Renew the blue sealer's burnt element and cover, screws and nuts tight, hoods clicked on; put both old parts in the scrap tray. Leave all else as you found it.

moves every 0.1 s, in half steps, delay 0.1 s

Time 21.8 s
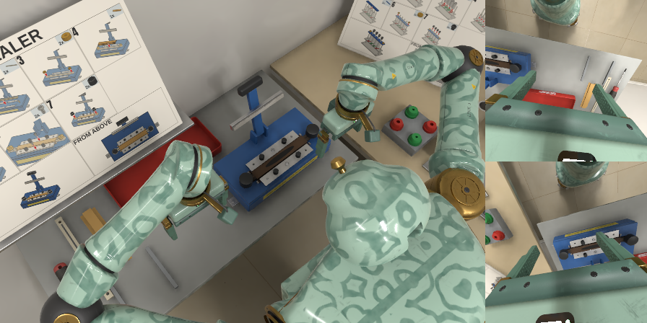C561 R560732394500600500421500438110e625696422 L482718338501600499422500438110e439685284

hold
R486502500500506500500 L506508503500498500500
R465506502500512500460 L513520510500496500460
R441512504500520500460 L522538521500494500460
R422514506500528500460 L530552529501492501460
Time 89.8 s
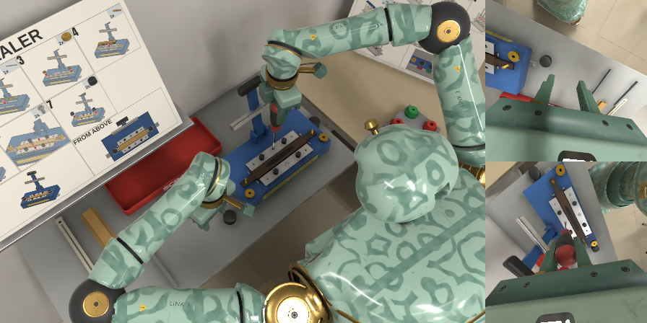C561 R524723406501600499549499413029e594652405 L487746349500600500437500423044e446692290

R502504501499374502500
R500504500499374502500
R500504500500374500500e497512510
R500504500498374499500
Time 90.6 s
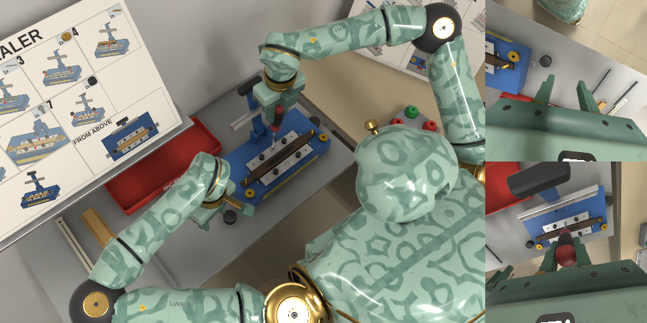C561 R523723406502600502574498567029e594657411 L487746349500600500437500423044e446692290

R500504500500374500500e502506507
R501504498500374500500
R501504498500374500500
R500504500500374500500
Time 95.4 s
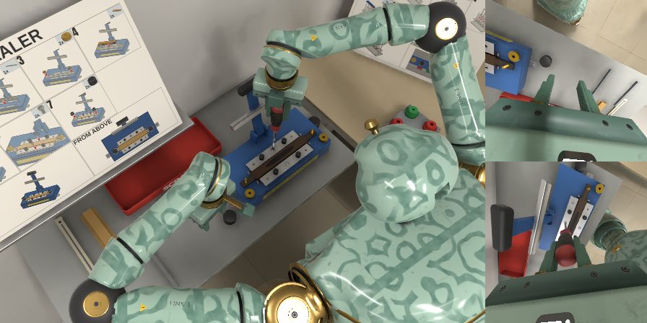C561 R524723407501600500599499484029e594655409 L488746349500600500437500423044e446692290

R500504500498374499500
R500504500498374499500
R501504498500374500500
R503504500500374500500
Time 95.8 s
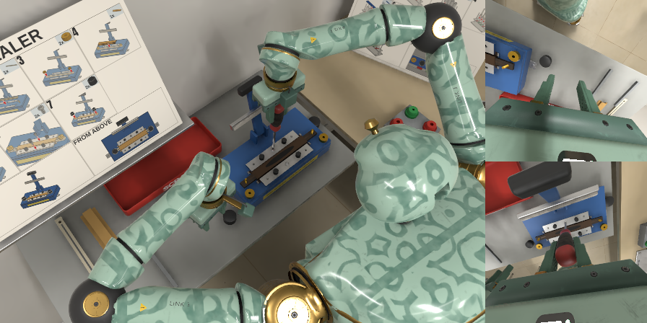C561 R523723406502600502574497567029e594657411 L487746349500600500437500423044e446692290

R502504501498374499500
R500504500498374499500e502506507
R500504500500374500500
R501504498500374500500
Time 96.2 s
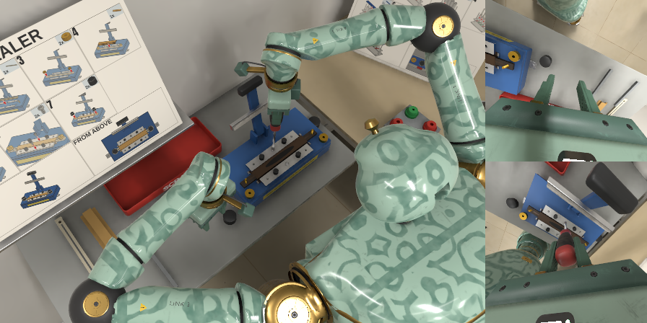C561 R523723406501600502494498600029e595659413 L487746349500600500437500423044e446692290

R502504501500376500500
R502504501500374500500
R502504501500374500500
R501504498500374500500
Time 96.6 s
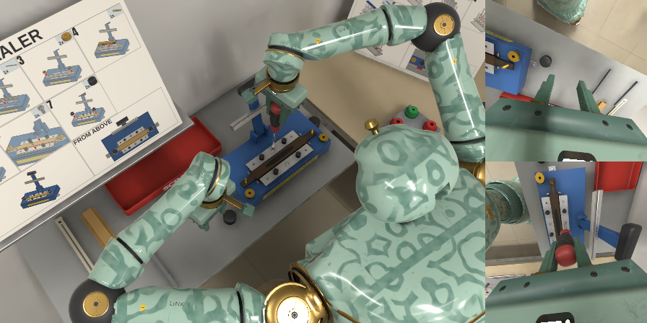C561 R523723406499600502418498557029e596661415 L487746349500600500437500423044e446692290

R500504500500374500500
R502504501499374502500
R502504501499382502500e505506507
R502504501499424502500
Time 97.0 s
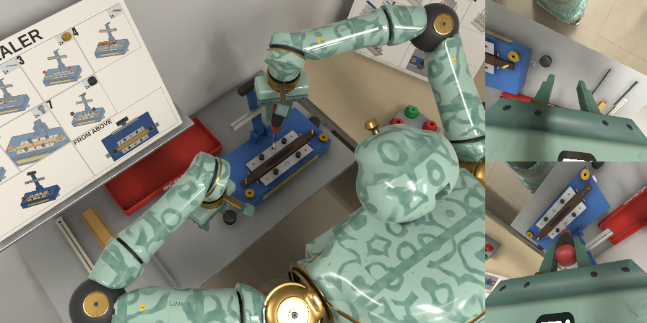C561 R524723406498600501404498472029e596662416 L487746349500600500437500423044e446692290

R500504500500470500500
hold
hold
R500500500
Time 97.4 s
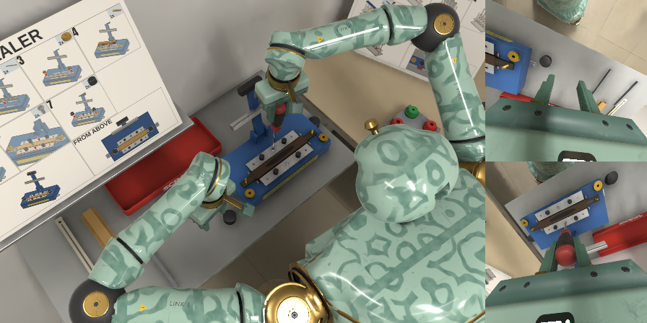C561 R524723406498600500413499451029e597662416 L487746349500600500437500423044e446692290

R500496500500506500500
R500496500500548500500
R501496498502596501500
R500498500502620501500
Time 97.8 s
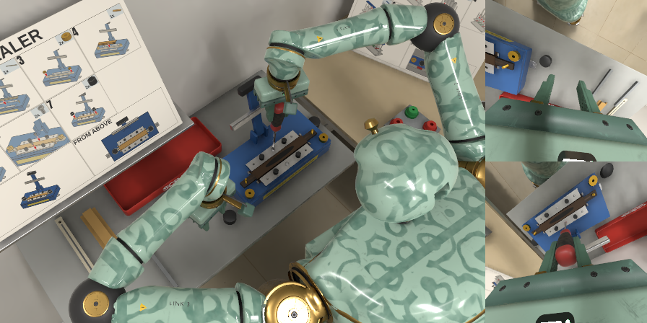C561 R524723406498600500404499473029e596662416 L487746349500600500437500423044e446692290

R500498500500622500500
R499498502500622500500
R500498500502624501500e495488488
R500498500502624501500
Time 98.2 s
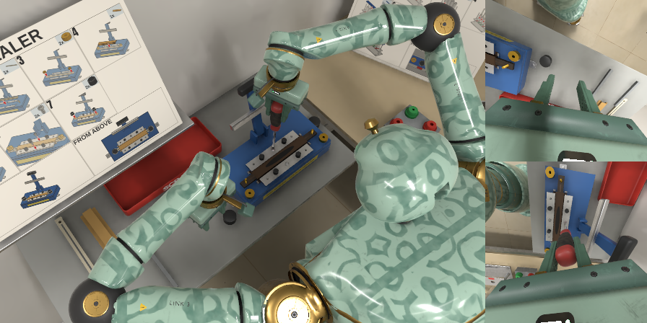C561 R523723406499600502418498558029e596661415 L487746349500600500437500423044e446692290

R500498500502624501500
R502500501501624498500
R502500501500624500500
R502498501500624500500
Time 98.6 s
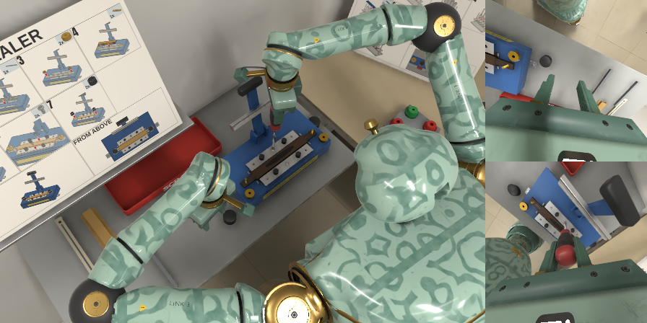C561 R523723406501600502494498600029e595659413 L487746349500600500437500423044e446692290

R502498501501624498500e496488486
R503498500501624498500
R501498498503624500500
R501500498502624501500
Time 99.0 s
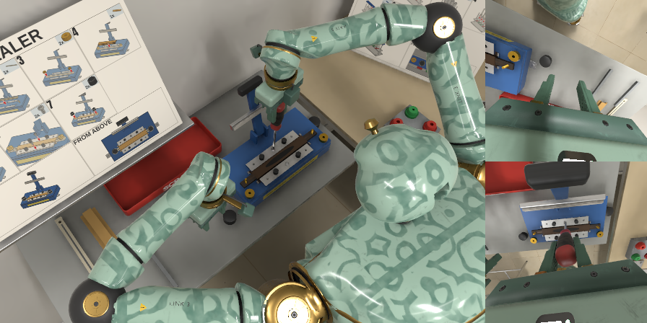C561 R523722407502600501575498566029e594657411 L487746349500600500437500423044e446692290

R503498500500622500500
R503498500500622500500e500486487
R501498498500624500500
R503500497500624500500
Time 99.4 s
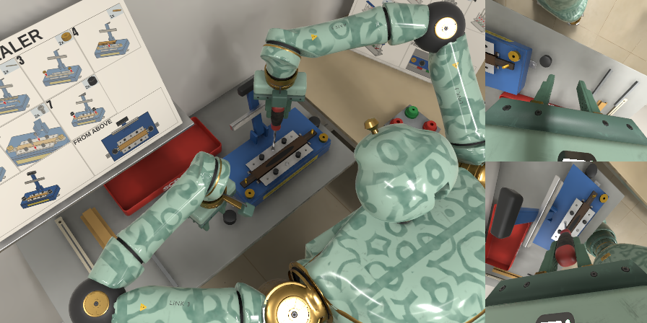C561 R524723407502600500599498484029e595655409 L487746349500600500437500423044e446692290

R501500498500624500500
R501498498500624500500
R501498498500616500500
R503502497500574500500
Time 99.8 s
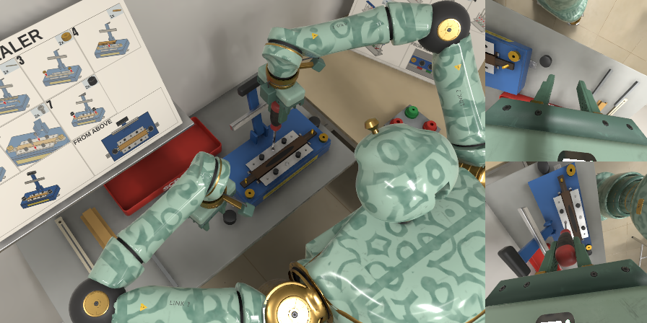C561 R524723406500600499549499413029e595652406 L487746349500600500437500423044e446692290

R501506498500520500500
R500506500500454500500
R500506500498404499500e497514513
R500504500498380499500
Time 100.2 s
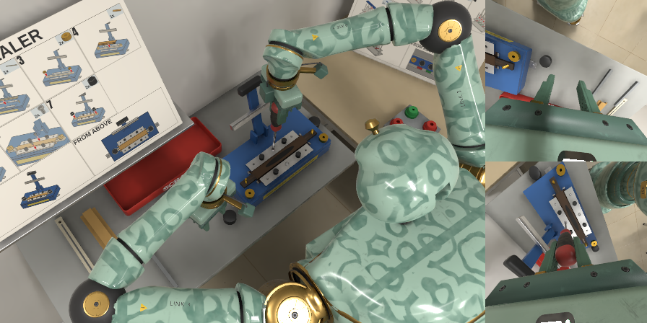C561 R524723406500600499550499413029e595652406 L487746349500600500437500423044e446692290

R500504500498374499500
R502504501499374502500
R502504501497374500500
R500504500498374499500
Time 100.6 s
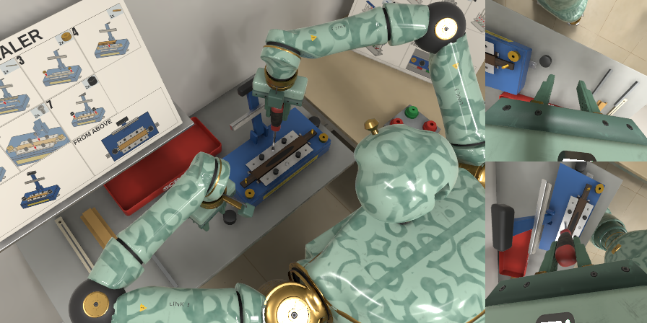C561 R524723407501600500599499484029e594655409 L487746349500600500437500423044e446692290

R500504500500374500500e498510509
R501504498500374500500
R500504500500374500500
R500504500498374499500
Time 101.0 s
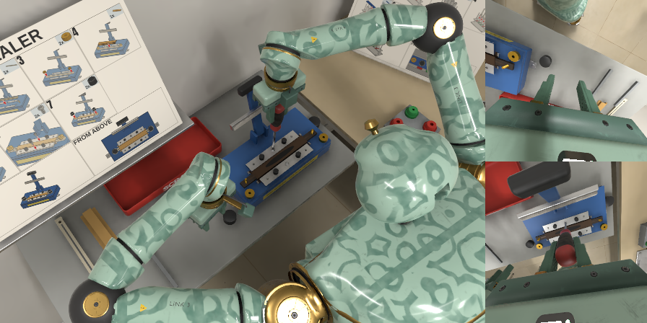C561 R523723406501600502574498567029e594657411 L487746349500600500437500423044e446692290

R502504501498374499500
R503504500500374500500
R503504500500374500500e504506508
R500504500500374500500
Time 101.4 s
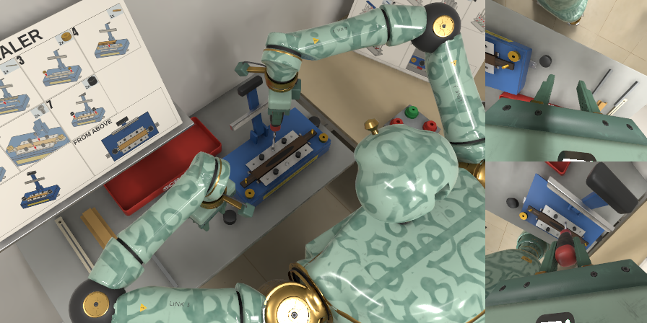C561 R523723406500600502494498600029e595659413 L487746349500600500437500423044e446692290

R500504500500374500500
R501504498500374500500
R503504500500374500500
R503504500500374500500
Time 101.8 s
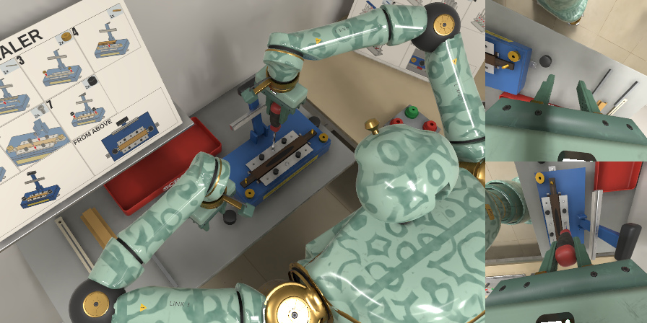C561 R523723406499600502418498557029e596660415 L487746349500600500437500423044e446692290

R502504501500374500500
R502504501500374500500e503506505
R502504501500382500500
R500504500500424500500
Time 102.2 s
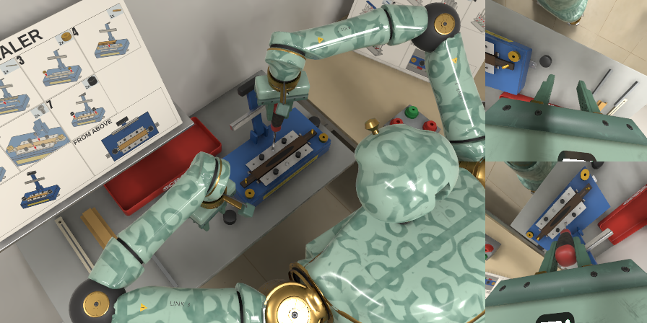C561 R524723406498600501404498472029e597662416 L488746349500600500437500423044e446692290

R500504500500470500500
hold
hold
R500500500500498500500
R500496500500506500500
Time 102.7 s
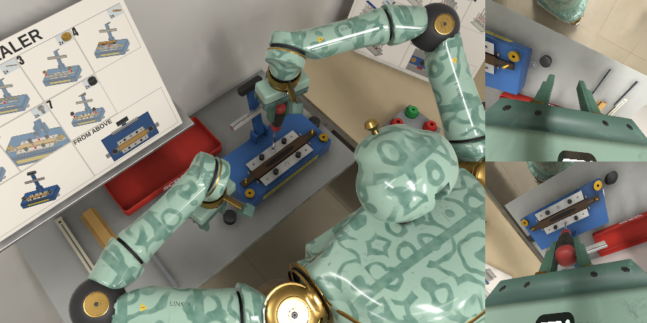C561 R524723406498600500413499452029e597662416 L487746349500600500437500423044e446692290

R500496500500548500500
R500496500500594500500
R500496500502618501500
R498498499502624501500
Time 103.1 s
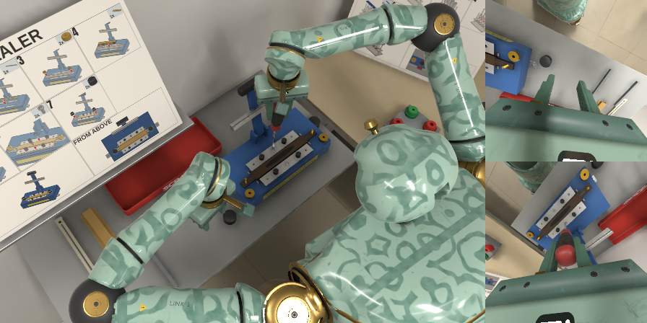C561 R524722406498600501400499494029e596662416 L487746349500600500437500423044e446692290

R500498500500624500500e496488489
R500498500500624500500
R500498500502624501500
R500500500502624501500
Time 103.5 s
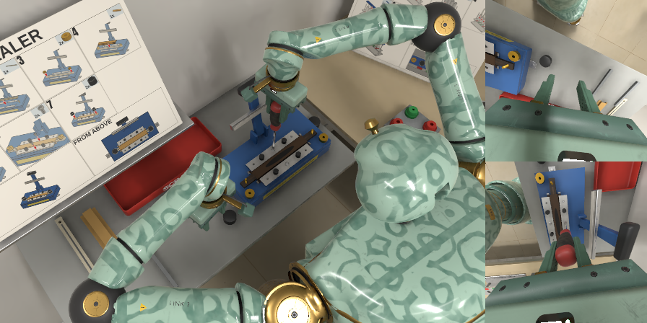C561 R523722406499600502433498575029e596660414 L487746349500600500437500423044e446692290

R502500501500624500500
R502498501500624500500
R502498501501622498500
R502498501501622498500e496488486
